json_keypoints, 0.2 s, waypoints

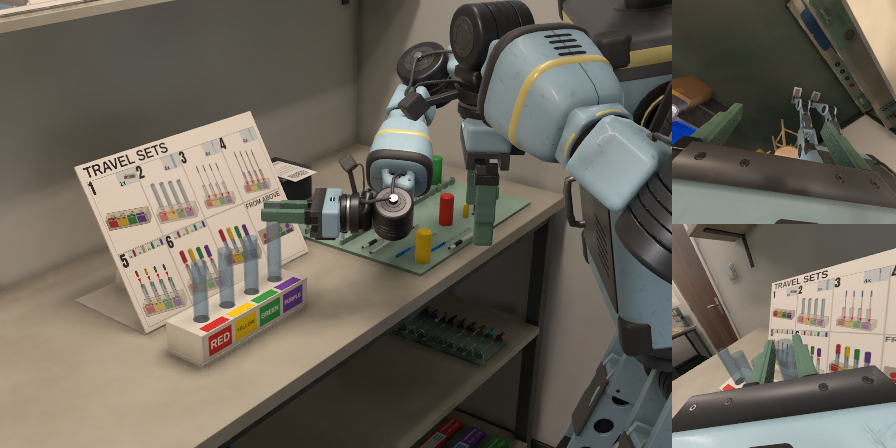R 584 -124 188, 100 0 -1, 0 -100 -1, 24. L 280 324 381, 0 0 -100, 0 -100 0, 110. Base. Camera 385 1348 807, 5 -92 -40, -100 -6 1
{"right": {"points": [464.4, -123.3, 188.9, 584.4, -101.5, 187.9, 584.3, -145.8, 187.4]}, "left": {"points": [279.7, 323.9, 501.3, 279.8, 259.1, 381.2, 279.7, 389.1, 381.4]}, "base": [0.0, 0.0, 0.000]}

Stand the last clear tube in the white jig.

{"right": {"points": [464.4, -123.3, 168.9, 584.4, -103.5, 167.8, 584.3, -143.8, 167.4]}, "left": {"points": [279.9, 323.8, 501.1, 279.9, 259.0, 381.0, 279.9, 389.0, 381.2]}}
